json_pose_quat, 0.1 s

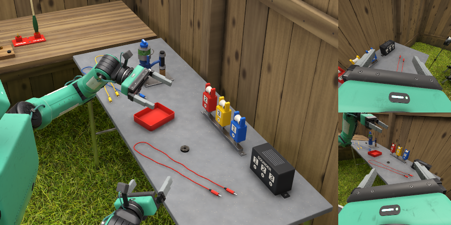R 537 -37 210, 31 95 -7, 89 -26 37, 110. L 545 308 293, 89 -39 -25, -44 -87 -21, 110. Base. Camera 633 -1029 1153, -3 82 -57, 100 4 0
{"right": {"position": [0.537, -0.037, 0.210], "rotation": [0.289, -0.499, -0.536, -0.617], "gripper": 0.110}, "left": {"position": [0.545, 0.308, 0.293], "rotation": [0.060, 0.750, -0.246, 0.611], "gripper": 0.110}, "base": [0.000, 0.000, 0.000]}

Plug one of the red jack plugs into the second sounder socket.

{"right": {"rotation": [0.289, -0.498, -0.536, -0.617]}, "left": {"position": [0.559, 0.286, 0.280], "rotation": [0.084, 0.766, -0.259, 0.583]}}
